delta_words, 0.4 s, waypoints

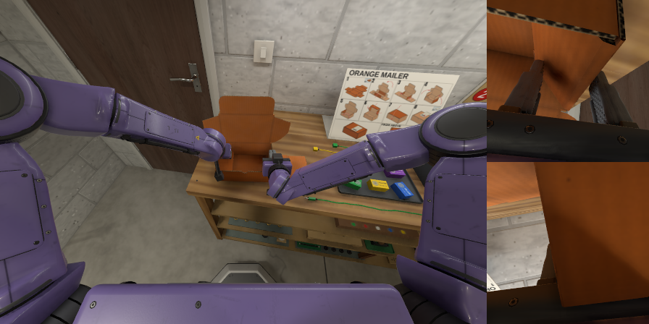R 115 490 422, 1 36 93, -100 0 1, 2. L -88 500 426, 3 84 54, -100 2 3, 55. Base. Head 0 52. Camera 558, 0 79 62, 100 0 0

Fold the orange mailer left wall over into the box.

R down 3 tipaway 1 close 2 L left 14 down 16 away 2 tipaway 3 tipleft 11 close 33 B500500500 E501499
